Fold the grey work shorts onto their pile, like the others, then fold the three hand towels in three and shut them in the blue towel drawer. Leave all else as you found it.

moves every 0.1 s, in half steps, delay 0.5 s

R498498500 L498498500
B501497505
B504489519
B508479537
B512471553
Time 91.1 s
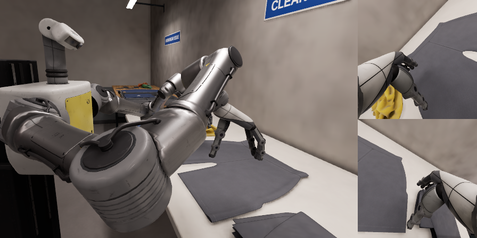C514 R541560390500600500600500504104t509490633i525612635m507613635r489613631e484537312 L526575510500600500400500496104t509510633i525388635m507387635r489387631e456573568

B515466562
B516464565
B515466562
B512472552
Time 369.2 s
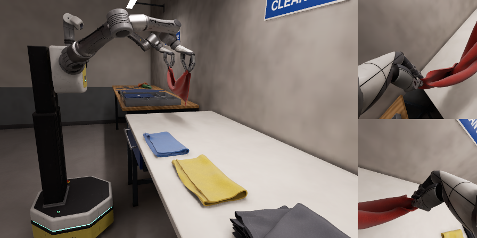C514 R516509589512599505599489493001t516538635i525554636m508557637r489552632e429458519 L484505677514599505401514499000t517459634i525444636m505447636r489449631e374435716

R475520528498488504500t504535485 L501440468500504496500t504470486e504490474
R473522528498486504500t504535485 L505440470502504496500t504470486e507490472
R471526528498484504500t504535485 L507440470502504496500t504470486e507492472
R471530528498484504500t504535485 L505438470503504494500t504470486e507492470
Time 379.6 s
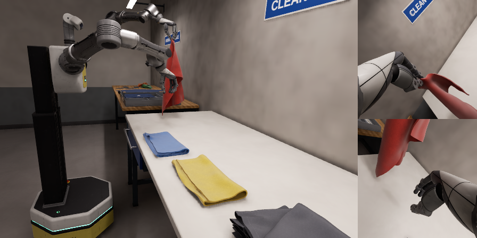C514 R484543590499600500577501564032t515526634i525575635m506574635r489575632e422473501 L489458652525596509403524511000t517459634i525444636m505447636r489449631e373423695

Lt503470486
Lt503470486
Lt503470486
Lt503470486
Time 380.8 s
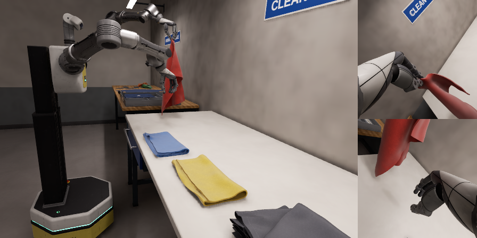C514 R484543590499600500577501564032t515526634i525575635m506574635r489575632e422473501 L489458652525596509403524511000t517459634i525444636m505447636r489449631e373423695

Lt503470486
Lt503470486
Lt503470486
Lt503470486
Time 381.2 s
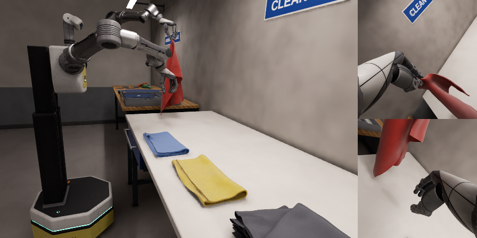C514 R484543590499600500577501564032t515526634i525575635m506574635r489575632e422473501 L489458652525596509403524511000t517459634i525444636m505447636r489449631e373423695

Lt503470486
Lt503470486
Lt503470486
Rt500498500i500502500m500502500r500502500 Lt503470486
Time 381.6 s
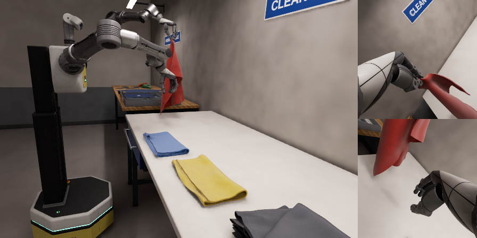C514 R484543590499600500577501564032t515526634i525575635m506574635r489575632e422473501 L489458652525596509403524511000t517459634i525444636m505447636r489449631e373423695

R494494501502504498500t499495500i500506500m500506500r500506500 Lt503470486
R490488503504508496500t499494500i500506500m500506500 Lt503470486
R482480504505516494500 Lt503470486
R475474508507522493500m500502500e490478499 Lt503470486
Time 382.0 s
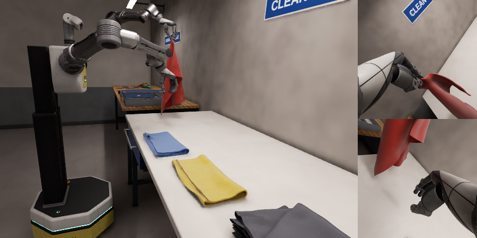C514 R484543590499600500577501564032t515526634i525575635m506574635r489575632e422473501 L489458652525596509403524511000t517459634i525444636m505447636r489449631e373423695

R471470509509528491500 Lt503470486
R469466511511532489500 Lt503470486
R469466513511532489500 Lt503470486
R473466514511532489500 Lt503470486
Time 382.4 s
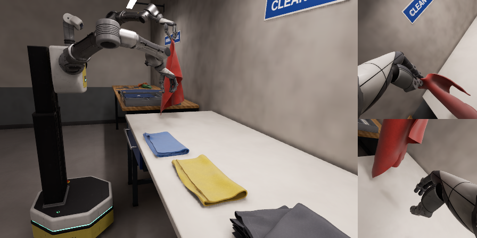C514 R483542590501600502580498561043t514522634i525580635m506580635r489581632e422472500 L489458652525596509403524511000t517459634i525444636m505447636r489449631e373423695

R474466516509534491500 Lt503470486
R474466518509534491500 Lt503470486
R476468518509532489500 Lt503470486
R478470520511532489500 Lt503470486
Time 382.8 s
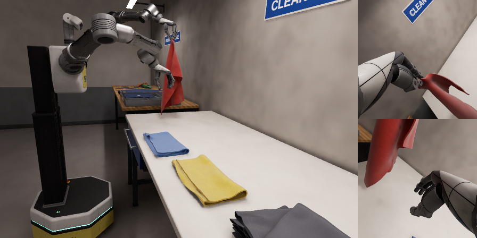C514 R478536592509599509590488542045t514520634i525581635m506581635r489581632e418468499 L489458652525596509403524511000t517459634i525444636m505447636r489449631e373423695

R478470520511534489500 Lt503470486
R480470520509534489500e530480549 Lt503470486
R482472522509532489500e531478555 Lt503470486
R482472524511532489500 Lt503470486
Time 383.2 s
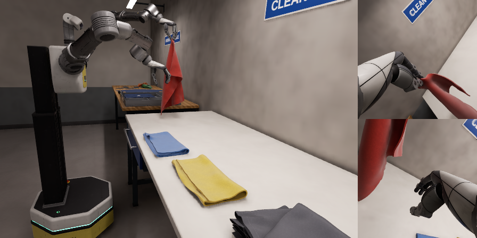C514 R474529595519597513596479518045t514520634i525581635m506581635r489581632e419465500 L489458652525596509403524511000t517459634i525444636m505447636r489449631e373423695

R484474525511534491500 Lt503470486
R486474525511532491500 L496498502t503470486
R488476525515530491500 Lt503470486
R488476525521528492500 Lt503470486
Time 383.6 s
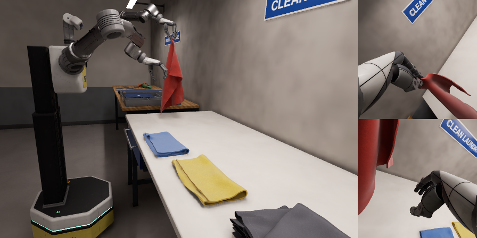C514 R471523598530594516595470493045t514520634i525581635m506581635r489581632e423461507 L489458652525596509403524511000t517459634i525444636m505447636r489449631e373423695

R490476525525526492500 Lt503470486
R492478525525524492500 Lt503470486
R493478528523524492500 Lt503470486
R495478530523526492500 Lt503470486
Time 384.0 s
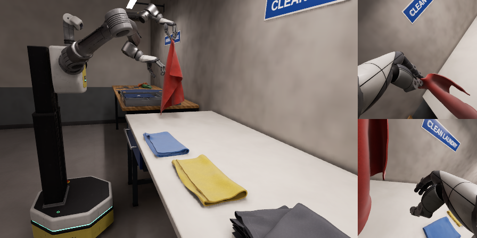C514 R469517603541590517589466469045t514520634i525581635m506581635r489581632e429458518 L489458652525596509403524511000t517459634i525444636m505447636r489449631e373423695

R497478532525526492500e513484555 Lt503470486
R499480534525524490500e507474557 Lt503470487
R501478534523524490500e505472559 Lt503470487
R501480534523526492500e503476560 Lt503470486
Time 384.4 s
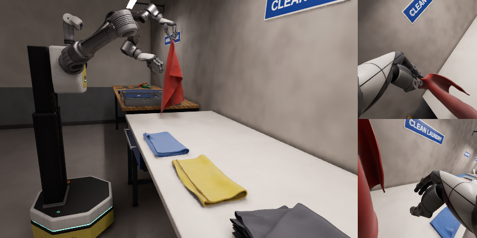C514 R468513608549584524579469447045t514520634i525581635m506581635r489581632e433457527 L489458652525596509403524511000t517459634i525444636m505447636r489449631e373423695

R505480535525526492500e501476560 Lt504470486
R507480535525526490500e499476560 Lt504470486
R507480537525524490500e497478560 Lt504470486
R507482539525524492500e493480560 Lt504470486
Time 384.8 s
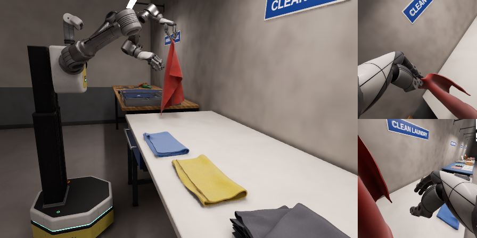C514 R468508615559575529566476429045t514520634i525581635m506581635r489581632e435454538 L489458652525596509403524511000t517459634i525444636m505447636r489449631e373423695

R509484535523522492500e491480555 Lt503470486
R507486529519518494500e490480547 Lt503470486
R504488520512512495500e491484535 Lt503470486
R501492514506508497500e494490524 Lt503470486
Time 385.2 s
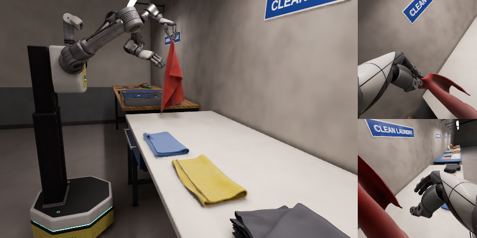C514 R470504622569566529550487414045t514520634i525581635m506581635r489581632e435448551 L489458652525596509403524511000t517459634i525444636m505447636r489449631e373423695

Re499498512 Lt503470486
R498498502502500500500 Lt503470486
Lt503470486
R498498500500500500500 Lt503470486
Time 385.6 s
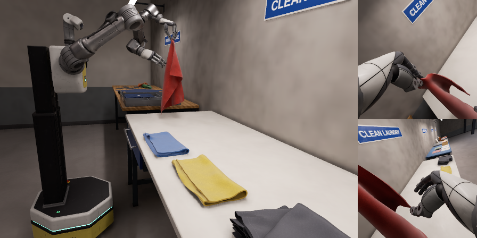C514 R473501629576558528536498407045t514520634i525581635m506581635r489581632e433443562 L489458652525596509403524511000t517459634i525444636m505447636r489449631e373423695

R498498500 Lt503470486
R502502502e497496506 Lt503470486
R508506503e495494510 Lt503470486
R516512505e497496516 Lt503470486
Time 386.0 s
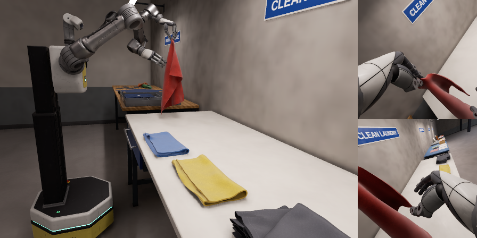C514 R473500630577557528534500406045t514520634i525581635m506581635r489581632e432442565 L489458652525596509403524511000t517459634i525444636m505447636r489449631e373423695

R525518508e505506516 Lt503470487
R533524511 Lt503470487
R539528512 Lt503470486
R541528512 Lt504470486
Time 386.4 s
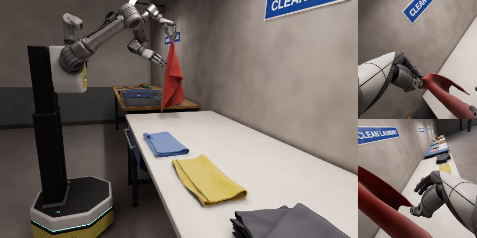C514 R474501630577557528534500406045t514520634i525581635m506581635r489581632e432441565 L489458652525596509403524511000t517459634i525444636m505447636r489449631e373423695

R537528511 Lt504470486
R533524511 Lt504470486
R527520508 Lt503470486
R520512506 Lt503470486
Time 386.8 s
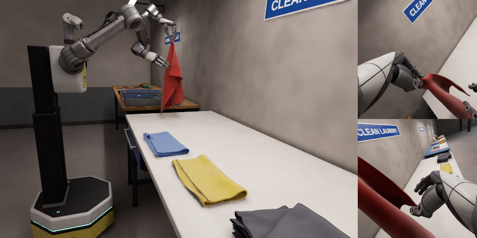C514 R480505632577557527533500406045t514520634i525581635m506581635r489581632e432442568 L489458652525596509403524511000t517459634i525444636m505447636r489449631e373423695

R510508503 Lt503470486
Lt503470486
Lt503470487
Lt503470487
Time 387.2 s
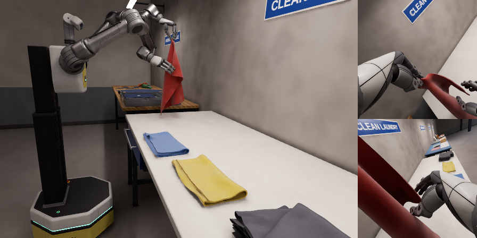C514 R489511635577557527533500406045t514520634i525581635m506581635r489581632e435447571 L489458652525596509403524511000t517459634i525444636m505447636r489449631e373423695

Lt503470486
Lt504470486
R498498500 Lt504470486
Lt504470486
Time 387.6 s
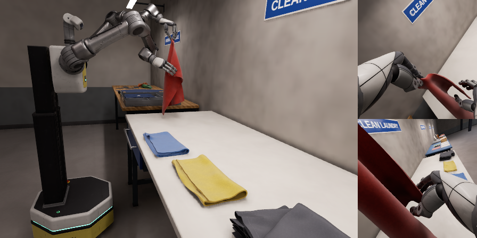C514 R491513635577557528534500406045t514520634i525581635m506581635r489581632e436449572 L489458652525596509403524511000t517459634i525444636m505447636r489449631e373423695

Lt503470486
Rt501504500i500497500m500497500r500496500 Lt503470486
Rt501506500i500495500m500495500r500494500 Lt503470486
Ri500495500m500495500 Lt503470487
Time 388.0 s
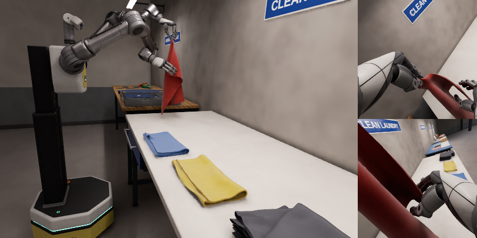C514 R491513635577557528534500406045t514520634i525581635m506581635r489581632e436449572 L489458652525596509403524511000t517459634i525444636m505447636r489449631e373423695

Rt501505500i500495500m500495500r500494500 Lt503470487
Rt501504500i500495500m500495500r500494500 Lt503470486
Rt501504500i500495500m500495500r500494500 Lt504470486
Rt501504500i500495500m500495500r500494500 Lt504470486
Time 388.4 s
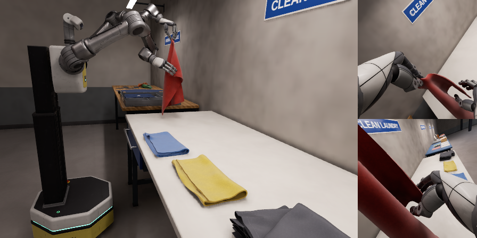C514 R491513635577557528534500406041t514522634i525579635m506580635r489579632e436449571 L489458652525596509403524511000t517459634i525444636m505447636r489449631e373423695

Rt501504500i500495500m500495500r500494500 Lt504470486
Rt501504500i500495500m500495500r500494500 Lt503470486
Rt501504500i500495500m500495500r500494500 Lt503470486
Rt501504500i500495500m500495500r500494500 Lt503470486
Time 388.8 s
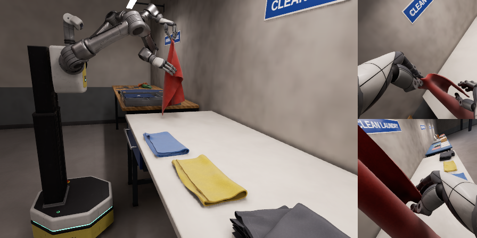C514 R491513635577557528534500406028t515528634i525573635m506573635r489571632e436449571 L489458652525596509403524511000t517459634i525444636m505447636r489449631e373423695

Rt501504500i500494500m500495500r500494500 Lt503470487
Rt501504500i500494500m500495500r500494500 Lt503470487
Rt501504500i500494500m500495500 Lt503470486
Rt501504500i500494500m500495500r500495499 Lt504470486
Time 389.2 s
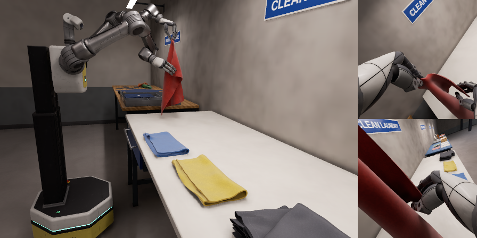C514 R491513635577557528534500406017t516533634i525566636m506567635r489564632e436449571 L489458652525596509403524511000t517459634i525444636m505447636r489449631e373423695

Rt501504500i500494499m500495500r500496499 Lt504470486
Rt501506500i500493498m500495500 Lt504470486
Rt501505499m500494499 Lt503470486
Rt502513496i498492497m500496497 Lt503470486
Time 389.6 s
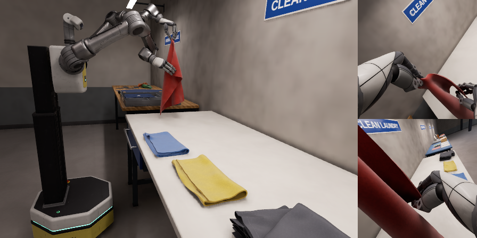C514 R491513635577557528534500406006t517538634i525559636m506560635r489556632e436449571 L489458652525596509403524511000t517459634i525444636m505447636r489449631e373423695

Rt503525491i495486495m499493496 Lt503470486
Rt504535485i494481492m499490495 Lt503470487
Rt504534485 Lt503470487
Rt504533485 Lt503470486
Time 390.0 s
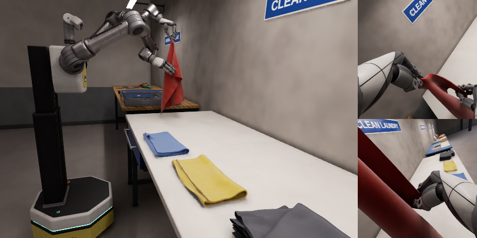C514 R491513635577557528534500406001t516538636i526555636m507556637r489552631e436449571 L489458652525596509403524511000t517459634i525444636m505447636r489449631e373423695

Rt504534485m499490495 Lt504470486
Rt504534485 Lt504470486
Rt504534485 Lt504470486
Rt504534485 Lt503470486
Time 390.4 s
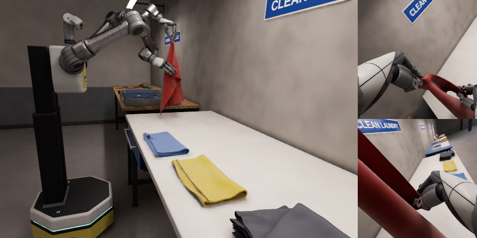C514 R491513635577557528534500406000t517539635i524554636m506555636r489552631e436449571 L489458652525596509403524511000t517459634i525444636m505447636r489449631e373423695

Rt504534485 Lt503470486
Rt504534485 Lt503470486
Rt504534485 Lt503470486
Rt504534485 Lt503470486
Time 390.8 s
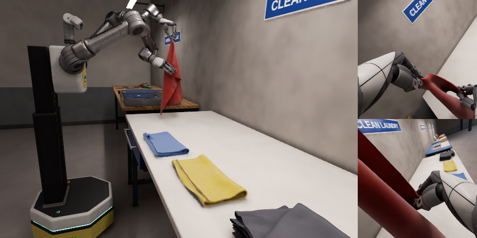C514 R491513635577557528534500406000t517539635i525554636m506555636r489552631e436449571 L489458652525596509403524511000t517459634i525444636m505447636r489449631e373423695

Rt504534485 Lt503470486
Rt504534485 Lt503470486
Rt504534485 Lt503470486
Rt504534485 Lt503470486
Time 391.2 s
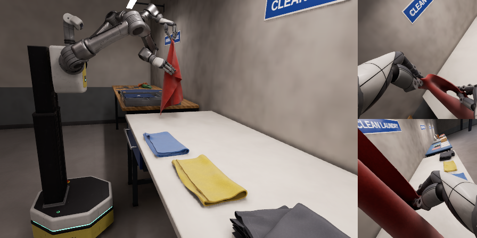C514 R491513635577557528534500406000t517539635i525554636m506554636r489552631e436449571 L489458652525596509403524511000t517459634i525444636m505447636r489449631e373423695

Rt504534485 Lt503470486
Rt504534485 Lt503470486
Rt504534485 Lt503470486
Rt504534485 Lt503470486
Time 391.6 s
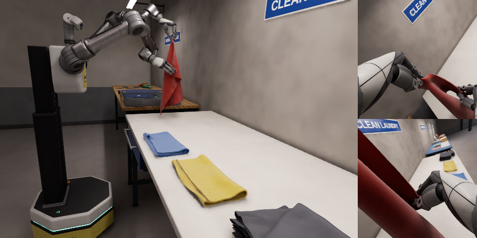C514 R491513635577557528534500406000t517539635i525554636m506554636r489552631e436449571 L489458652525596509403524511000t517459634i525444636m505447636r489449631e373423695

Rt504534485 Lt503470486
Rt504534485 Lt503470486
Rt504534485 Lt503470487
Rt504534485 Lt503470487
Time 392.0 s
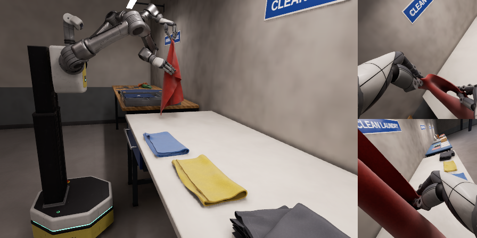C514 R491513635577557528534500406000t517539635i525554636m506554636r489552631e436449571 L489458652525596509403524511000t517459634i525444636m505447636r489449631e373423695

Rt504534485 Lt503470486
Rt504534485 Lt504470486
Rt504534485 Lt504470486
Rt504534485 Lt503470486
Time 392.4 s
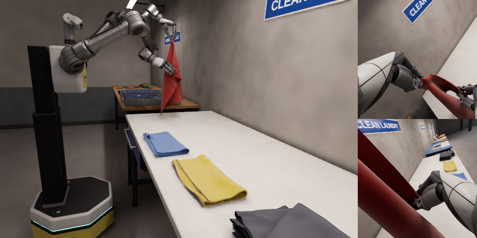C514 R491513635577557528534500406000t517539635i525554636m506554636r489552631e436449571 L489458652525596509403524511000t517459634i525444636m505447636r489449631e373423695

Rt504534485 Lt503470486
Rt504534485 Lt503470486
Rt504534485 Lt503470486
Rt504534485 Lt503470486
Rt504534485 Lt503470486
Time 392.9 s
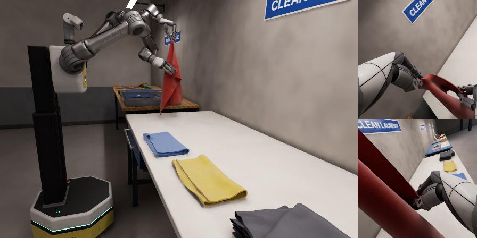C514 R491513635577557528534500406000t517539635i525554636m506554636r489552631e436449571 L489458652525596509403524511000t517459634i525444636m505447636r489449631e373423695

Rt504534485 Lt503470487
Rt504534485 Lt503470487
R501496494498496502500t504534485 Lt503470486
R503492484494494501500t504534485 L496500500t503470486
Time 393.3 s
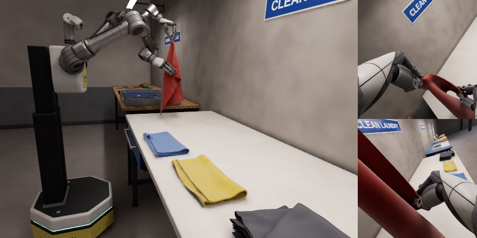C514 R491513635577557528534500406000t517539635i525554636m506554636r489552631e436449571 L489458652525596509403524511000t517459634i525444636m505447636r489449631e373423695

R509488471490488503500t504534485 L496500498t504470486
R514482459485482507500t504534485 L498502496t503470486
R519476447483478509500t504534485 L499504494t503470486
R519472443479476510500t504534485 L499504494t503470486
R519470443479474510500t504534485 L498504496t503470486
R519468449479474510500t504534485 L496504498t503470486
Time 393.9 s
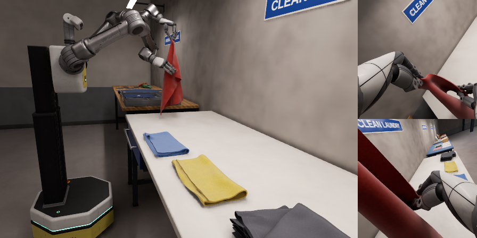C514 R492512634576558528536498407000t517539635i525554636m506554636r489552631e436448570 L489458652525596509403524511000t517459634i525444636m505447636r489449631e373423695

R518464451479474508500t504534485 L496506498t503470486
R518464453479474508500t504534485 L498504498t503470486
R518462455479474510500t504534485 L498504498t503470486
R518458455479474510500t504534485e473492445 L498504498t503470486
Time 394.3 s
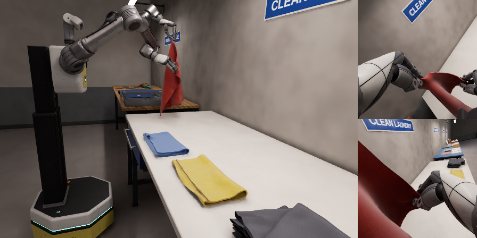C514 R496509624568566531549490414000t517539635i524554636m506554636r489552631e434445555 L489459651525596509403524511000t517459634i525444636m505447636r489449631e374423694

R516454457477474508500t504534485 L496506498t503470487
R516450461479474508500t504534485 L496504500t503470487
R513448465479474510500t504534485 L496504500t503470486
R513448469479474510500t504534485 L498504498t504470486
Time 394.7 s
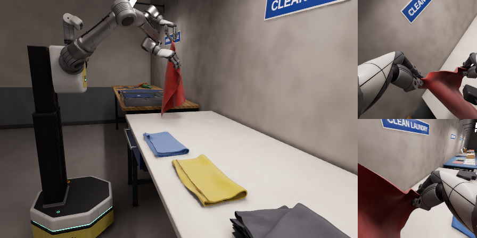C514 R500503614557575532566481427000t517539635i524554636m506554636r489552631e429442540 L489461650525596509403524511000t517459634i525444636m505447636r489449631e374424694

R512448475479474508500t504534485 L498506498t504470486
R510448477479474508500t504534485 L498504498t504470486
R508446481479474508500t504534485 L496504498t503470486
R508444483477474510500t504534485 L496504498t503470486
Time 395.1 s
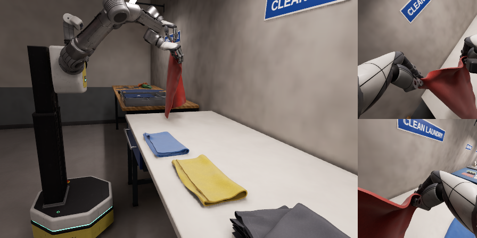C514 R504494605546584529579476444000t517539635i524554636m506554636r489552631e423440528 L490462649525596509403524511000t517459634i525444636m505447636r489449631e375424694

R507442485479472510500t504534485 L496504498t503470487
R507442489479474508500t504534485 L498504498t503470487
R505446490481476506500t504534485 L498504498t503470486
R502452496483480507500t504534485 L498504498t504470486
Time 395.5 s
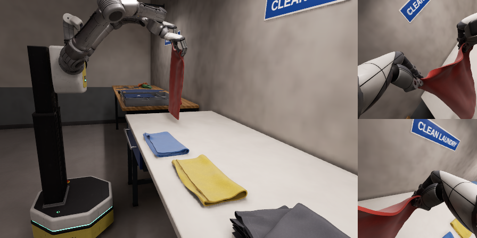C514 R507484598535591523590475464000t517539635i524554635m506554636r489552631e419440522 L490464649525596509403524511000t517459634i525444636m505447636r489449631e375424693

R500466498490486505500t504534485e504492518 Lt504470486
R498478500494492501500t504534485 Lt503470486
R498490500496496500500t504534485 Lt503470486
R496496502t504534485 Lt503470486
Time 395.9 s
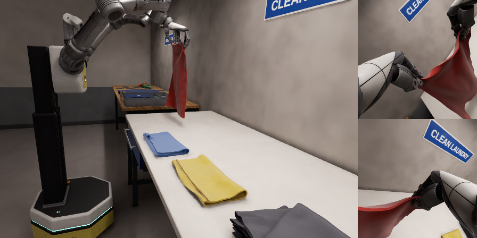C514 R509473594524596514596478485000t517539635i524553635m506554636r489552631e419440521 L490465648525596509403524511000t517459634i525444636m505447636r489449631e376425693

R496498502t504534485 Lt503470487
Rt504534485 Lt503470487
Rt504534485 Lt503470486
Rt504534485 Lt504470486
